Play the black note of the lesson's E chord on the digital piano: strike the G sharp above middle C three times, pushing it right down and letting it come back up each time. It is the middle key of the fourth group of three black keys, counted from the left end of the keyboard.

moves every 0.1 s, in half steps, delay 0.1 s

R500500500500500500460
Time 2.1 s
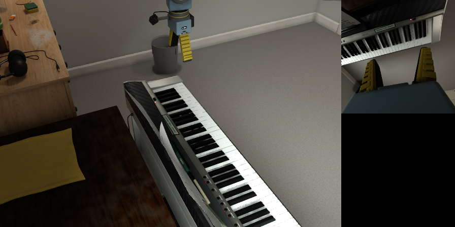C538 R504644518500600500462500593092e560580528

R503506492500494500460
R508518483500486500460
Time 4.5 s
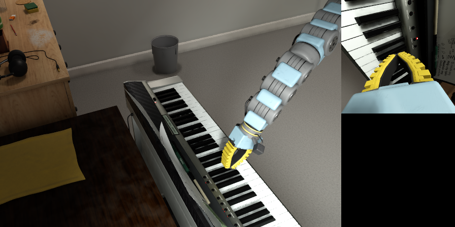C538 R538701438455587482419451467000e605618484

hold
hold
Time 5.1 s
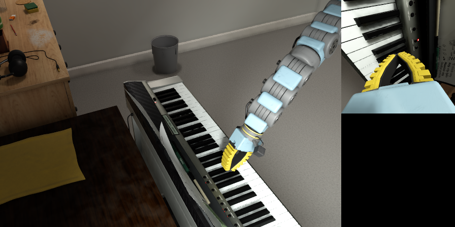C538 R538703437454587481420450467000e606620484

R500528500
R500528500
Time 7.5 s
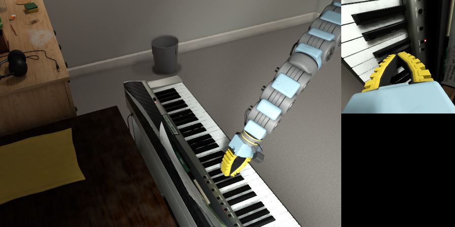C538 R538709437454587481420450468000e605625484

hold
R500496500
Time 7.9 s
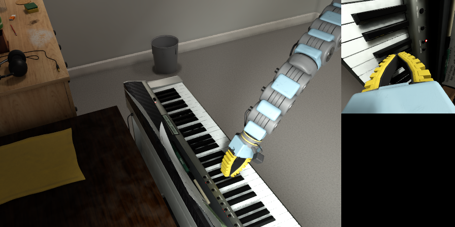C538 R538710437454587481420450467000e605626484

R501478498
R500488500
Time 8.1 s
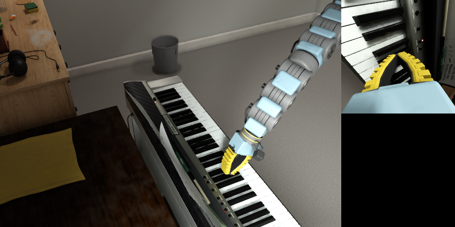C538 R538706437454587481420450468000e605623484

hold
hold
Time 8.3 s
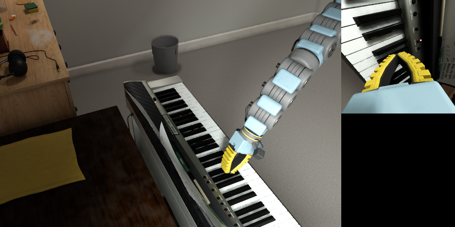C538 R538705437454586481420450468000e605622484

R502502501
R502498501
R502478501501500498500
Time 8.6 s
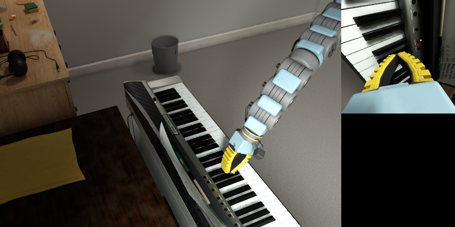C538 R538705437454587481420450468000e606622484

R504456501502500497540
R513438502506500489540
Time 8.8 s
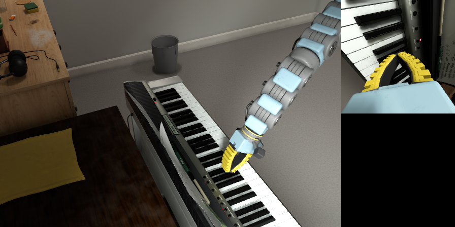C538 R538703438454587481420450467000e606620484

R523428510510500480540
R526426512512500474540e486436499
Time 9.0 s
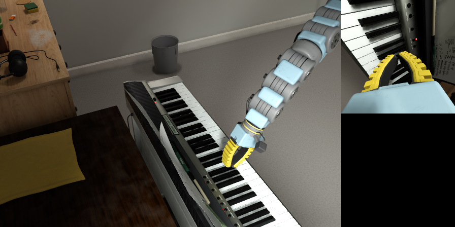C538 R540697438457588482418453467014e605613484

R530432513512500471540
R533448512513500472539
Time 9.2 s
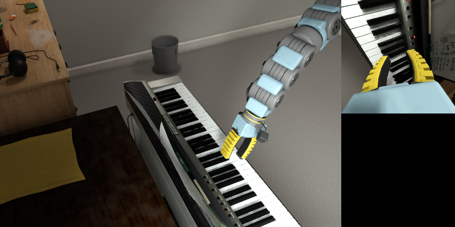C538 R542690439463591485415459465043e604605484

R523454510511500476500
R518470506509500482500
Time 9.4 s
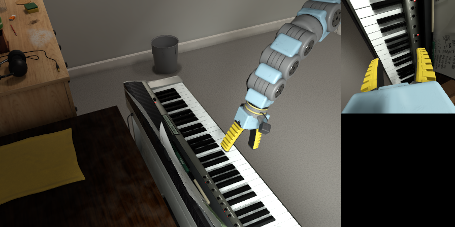C538 R546683441474596489411472463089e602599484

R512484507507502488500
R508492503
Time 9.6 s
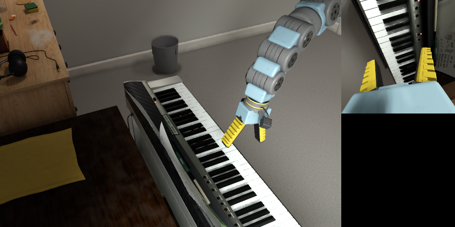C538 R548679441481598492410479463092e600595484

Re507534500
Re509536502
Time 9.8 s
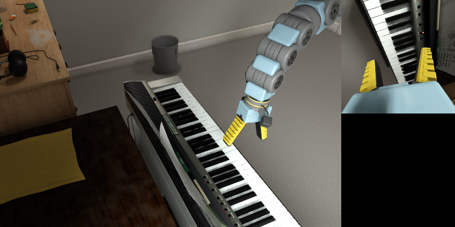C538 R549678442483598493409482463092e599595483

Re510536500
hold
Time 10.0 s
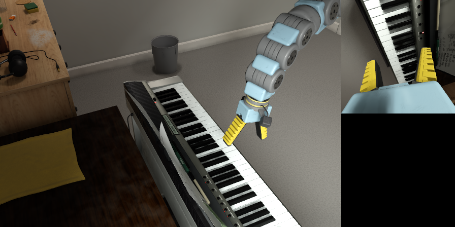C538 R549678442483598493409482463092e599595483

Re512536501
hold
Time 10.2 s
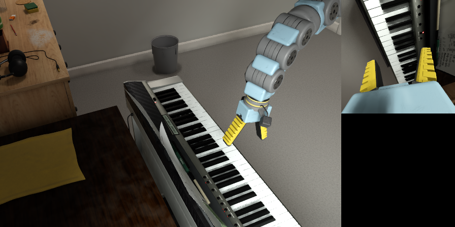C538 R549678442484598493409482463092e599595483

hold
hold
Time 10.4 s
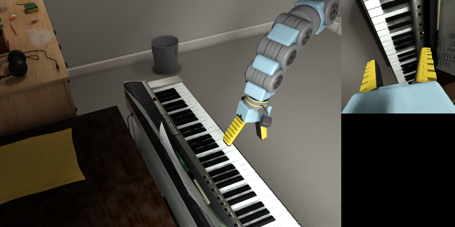C538 R549678442484598493409482463092e599595483

hold
hold
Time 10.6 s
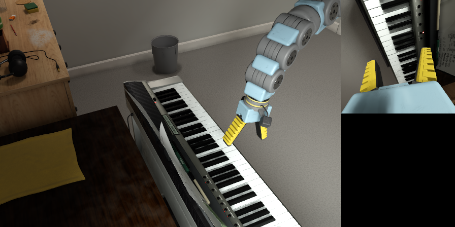C538 R549678442484598493409482463092e599595483

done
